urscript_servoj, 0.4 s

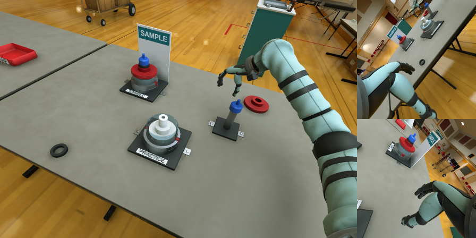R joints 47 67 -2 80 98 -92 19, 611 -453 902, 1 0 -100, 97 25 1, 60, tips 13 3 104, 18 76 105, 4 76 105. L joints 35 72 7 117 124 -103 20, 474 305 942, 2 3 -100, -63 78 2, 81, tips 13 17 100, 18 -96 100, 4 -96 102. Torso joints 149. Base. Head -24 32. Camera 208 -36 1260, 61 -34 -71, -39 -91 10
servoj([0.8198, 1.1672, -0.0436, 1.4035, 1.7117, -1.6028, 0.3334]) # right
rq_move(66) # right
set_thumb([0.013, 0.003, 0.104]) # right
set_index([0.018, 0.076, 0.105]) # right
set_middle([0.004, 0.076, 0.105]) # right
servoj([0.6154, 1.2549, 0.1137, 2.0387, 2.1621, -1.7892, 0.3416]) # left
rq_move(0) # left
set_thumb([0.013, 0.017, 0.100]) # left
set_index([0.018, -0.096, 0.100]) # left
set_middle([0.004, -0.096, 0.102]) # left
set_torso([0.149])
set_base([0.000, 0.000, 0.0000])
set_head([-0.4174, 0.5585])

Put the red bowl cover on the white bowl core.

servoj([0.7566, 1.2125, 0.0411, 1.1824, 1.7037, -1.5356, 0.1664]) # right
rq_move(65) # right
servoj([0.6167, 1.2551, 0.1125, 2.0382, 2.1620, -1.7896, 0.3420]) # left
set_thumb([0.013, 0.017, 0.099]) # left
set_base([0.000, 0.000, -0.0002])
set_head([-0.4161, 0.5580])
